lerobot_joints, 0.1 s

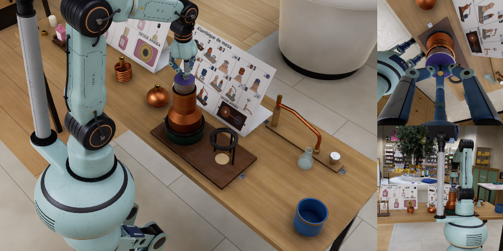R joints 3 -5 114 0 61 58, 355 -18 314, 0 -1 -100, 50 -87 0, 8, tips 0 -11 146, 10 6 146, -12 7 146. Torso joints 245. Base. Camera -460 -861 1307, 48 48 -73, 71 -71 0
{"j1.pos": 2.7, "j2.pos": -4.8, "j3.pos": 114.3, "j4.pos": 0.1, "j5.pos": 61.3, "j6.pos": 57.5, "grip.pos": 5, "thumb_x.pos": 0.0, "thumb_y.pos": -10.6, "thumb_z.pos": 146.0, "index_x.pos": 9.7, "index_y.pos": 6.0, "index_z.pos": 146.0, "middle_x.pos": -11.9, "middle_y.pos": 6.8, "middle_z.pos": 145.9, "t1.pos": 244.6, "forward.pos": 0.0, "left.pos": 0.0, "turn_left.pos": 0.0}

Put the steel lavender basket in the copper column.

{"j1.pos": 2.7, "j2.pos": -4.2, "j3.pos": 115.2, "j4.pos": 0.1, "j5.pos": 59.9, "j6.pos": 57.5, "grip.pos": 0, "thumb_x.pos": 0.0, "thumb_y.pos": 3.9, "thumb_z.pos": 137.6, "index_x.pos": -9.1, "index_y.pos": -3.9, "index_z.pos": 133.2, "middle_x.pos": 7.3, "middle_y.pos": -4.5, "middle_z.pos": 132.9, "t1.pos": 244.6, "forward.pos": 0.0, "left.pos": 0.0, "turn_left.pos": 0.0}
